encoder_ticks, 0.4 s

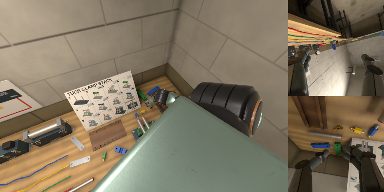R joints -30 42 116 9 -59 -52, 385 -438 121, 46 -26 -85, 23 96 -16, 34, tips 0 -26 145, 12 25 147, -12 25 147. L joints -42 21 104 -74 -51 5, 305 501 133, 63 72 -29, -65 69 30, 126, tips 0 75 145, 12 -74 147, -12 -74 147. Torso joints 932. Base. Head -47 54. Camera 105 -55 824, 40 -43 -81, -73 -68 0
1701,2523,3368,2153,1373,1454,34,0,-26,145,12,25,147,-12,25,147,1570,2282,3233,1211,1467,2108,126,0,75,145,12,-74,147,-12,-74,147,932,0,0,2048,1511,2663

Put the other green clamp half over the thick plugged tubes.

1690,2531,3376,2149,1377,1467,34,0,-26,145,12,24,146,-12,25,147,1562,2284,3236,1207,1465,2117,126,0,75,145,12,-74,147,-12,-74,147,932,28,-6,2048,1511,2663
